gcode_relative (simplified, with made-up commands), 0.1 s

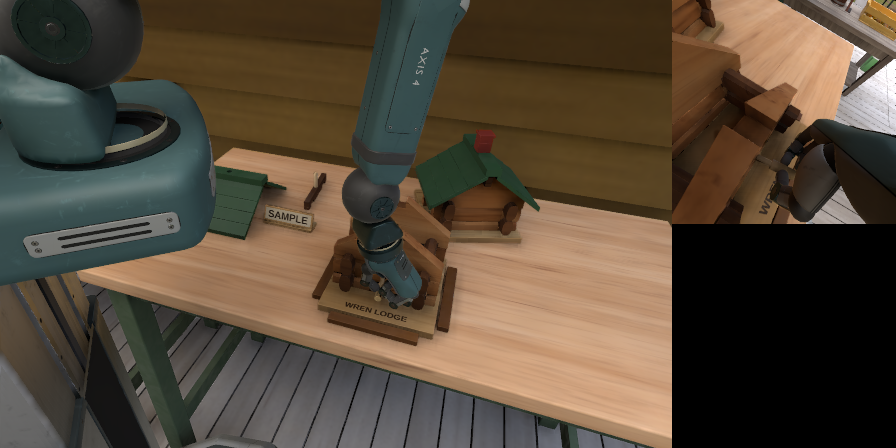R 392 26 868, -19 45 -87, 65 -61 -45, 1, tips 16 35 106, 19 57 108, 6 44 65. Base. Camera 132 -428 1375, 30 76 -57, 93 -35 2

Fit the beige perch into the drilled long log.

G91 G1 X0.0 Y0.0 Z0.0 A0.0 B0.0 C0.0 S0.0
